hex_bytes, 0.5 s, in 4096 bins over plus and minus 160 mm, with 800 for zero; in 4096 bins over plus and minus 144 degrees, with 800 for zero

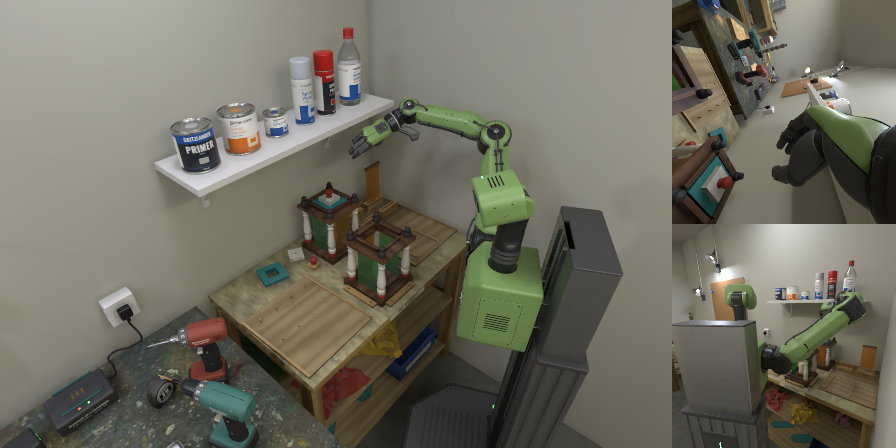R 42 633 1292, -66 71 24, -56 -25 -79, 26, tips 15 26 124, 24 67 125, 6 68 125, -10 40 66. Base. Camera 1067, -3 58 81, 100 5 0

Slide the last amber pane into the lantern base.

6014C79547906C0879BAB800800800800800800800800800800800800800800800
